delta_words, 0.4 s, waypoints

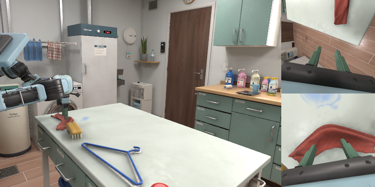R -467 405 1230, 1 100 -1, 50 -1 -87, 70. L -664 288 1347, 44 82 38, -63 58 -52, 40. Base. Camera 1300, 1 20 98, 100 -3 0

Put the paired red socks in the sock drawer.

R down 17 tipaway 0 L right 0 tipaway 0
